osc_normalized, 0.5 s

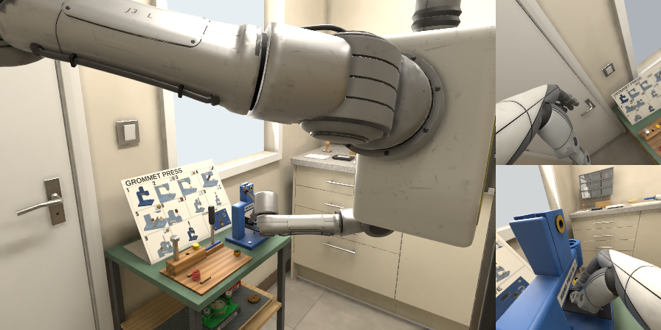R 649 -286 845, 67 -3 -74, -2 -100 2, 0, tips 17 42 133, 18 58 135, 7 49 68, -11 47 60. L 616 237 1448, 0 0 -100, -100 0 0, 104, tips 9 10 133, 25 -112 135, 6 -113 135, -11 -113 131. Camera -46 585 1342, 62 -75 -24, -77 -63 -1

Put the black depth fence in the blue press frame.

[0.004, 0.010, -0.033, -0.015, -0.007, -0.022, 1.00, 0.000, 0.000, 0.000, 0.000, 0.000, 0.000, 0.000, 0.000, 0.000, 0.000, 0.000, 0.000, 0.002, 0.000, -0.001, 0.000, 0.000, 0.000, -1.00, 0.000, 0.000, 0.000, 0.000, 0.000, 0.000, 0.000, 0.000, 0.000, 0.000, 0.000, 0.000]
